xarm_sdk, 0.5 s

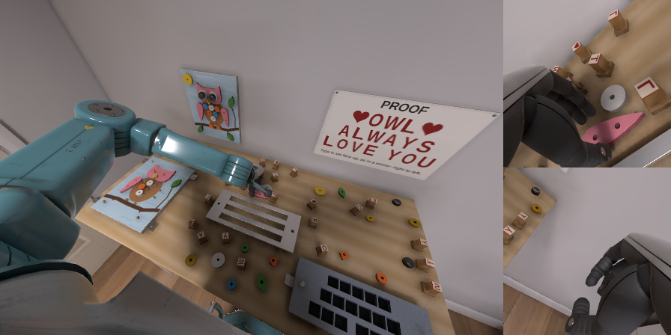R 330 -473 167, 0 0 -100, 99 -17 0, 9, tips 18 29 106, 18 64 108, 7 43 74. L 509 164 25, 0 0 -100, -100 -5 0, 37, tips 15 -21 124, 21 -73 125, 4 -73 125. Base. Head 23 46. Camera 160 31 519, 64 27 -72, 39 -92 0
right.set_servo_cartesian([329.6, -473.3, 166.5, 179.9, 0.2, 80.2])
right.set_gripper_position(82)
right.move_thumb(17.7, 29.5, 106.3)
right.move_index(17.6, 64.4, 107.7)
right.move_middle(6.6, 43.0, 73.9)
left.set_servo_cartesian([508.6, 164.2, 25.0, -179.9, 0.1, -87.1])
left.set_gripper_position(328)
left.move_thumb(14.9, -20.7, 124.4)
left.move_index(21.1, -72.6, 125.1)
left.move_middle(4.0, -73.0, 125.4)
base.move(0.0, 0.0, 0.0)
head.move(22.8, 45.9)

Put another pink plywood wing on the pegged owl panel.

right.set_servo_cartesian([329.7, -473.7, 166.6, 179.9, 0.1, 80.2])
right.set_gripper_position(83)
right.move_thumb(17.6, 29.6, 106.2)
right.move_index(18.3, 64.8, 108.2)
right.move_middle(6.6, 43.1, 74.0)
left.set_servo_cartesian([509.0, 163.3, 13.3, -179.8, 0.0, -87.1])
left.set_gripper_position(280)
left.move_thumb(15.5, -24.6, 124.3)
left.move_index(21.1, -69.6, 125.1)
left.move_middle(4.0, -68.9, 125.4)
base.move(0.0, 0.2, 0.0)
head.move(22.7, 45.9)
